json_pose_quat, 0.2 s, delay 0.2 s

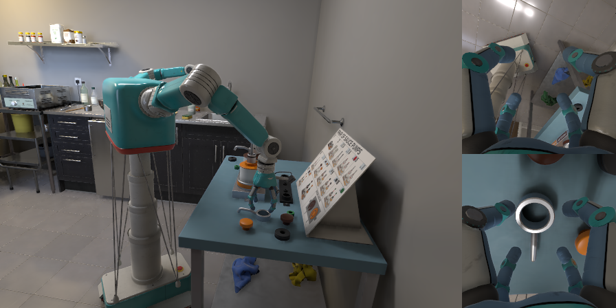R 272 -641 57, 0 -1 -100, -100 0 0, 70, tips 0 -42 123, 41 0 123, 0 41 123, -41 0 123. L 435 385 282, 0 0 -100, 88 48 0, 70, tips 0 42 123, 41 0 123, 0 -41 123, -42 0 123. Base. Camera -279 -1303 500, 50 81 -29, 86 -52 4
{"right": {"position": [0.272, -0.641, 0.057], "rotation": [0.002, 0.708, -0.706, 0.001], "gripper": 0.070, "thumb": [0.000, -0.042, 0.123], "index": [0.041, 0.000, 0.123], "middle": [0.000, 0.041, 0.123], "ring": [-0.041, 0.000, 0.123]}, "left": {"position": [0.435, 0.385, 0.282], "rotation": [0.002, -0.510, -0.860, -0.002], "gripper": 0.070, "thumb": [0.000, 0.042, 0.123], "index": [0.041, 0.000, 0.123], "middle": [0.000, -0.041, 0.123], "ring": [-0.042, 0.000, 0.123]}, "base": [0.000, 0.000, 0.000]}

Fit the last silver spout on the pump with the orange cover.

{"right": {"position": [0.278, -0.640, 0.022], "rotation": [-0.001, 0.708, -0.706, 0.002], "middle": [0.000, 0.042, 0.123], "ring": [-0.042, 0.000, 0.123]}, "left": {"thumb": [0.000, 0.041, 0.123], "middle": [0.000, -0.042, 0.123]}}
